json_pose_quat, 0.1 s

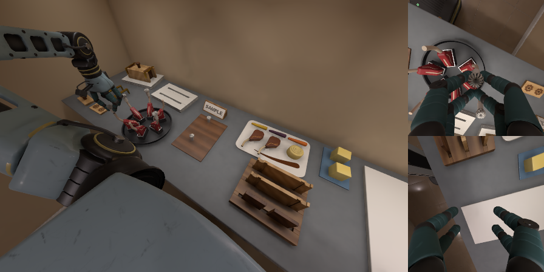R 384 -294 219, 0 0 -100, 99 -14 0, 59, tips 19 -38 131, 19 38 131, -19 37 131, -19 -37 131. L 199 636 160, 0 0 -100, -52 85 0, 10, tips 19 13 131, 19 -13 131, -19 -8 131, -19 4 131. Base. Head 41 52. Camera 108 51 529, 47 41 -78, 66 -75 0
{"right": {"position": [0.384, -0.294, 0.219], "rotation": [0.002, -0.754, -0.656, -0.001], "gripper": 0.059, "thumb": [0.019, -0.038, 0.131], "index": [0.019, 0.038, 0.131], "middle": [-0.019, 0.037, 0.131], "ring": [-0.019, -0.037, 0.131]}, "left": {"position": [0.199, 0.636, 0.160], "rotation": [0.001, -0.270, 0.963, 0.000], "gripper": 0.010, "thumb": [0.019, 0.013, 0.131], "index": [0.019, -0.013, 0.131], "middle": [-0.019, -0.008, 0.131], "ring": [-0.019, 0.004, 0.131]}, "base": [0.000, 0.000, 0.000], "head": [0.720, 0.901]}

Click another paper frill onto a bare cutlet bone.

{"right": {"position": [0.385, -0.294, 0.219], "gripper": 0.060, "middle": [-0.019, 0.038, 0.131], "ring": [-0.019, -0.038, 0.131]}, "left": {"position": [0.199, 0.637, 0.152], "gripper": 0.000, "thumb": [0.019, 0.008, 0.129], "index": [0.019, -0.004, 0.128], "middle": [-0.019, 0.001, 0.126], "ring": [-0.019, -0.007, 0.126]}, "head": [0.719, 0.901]}
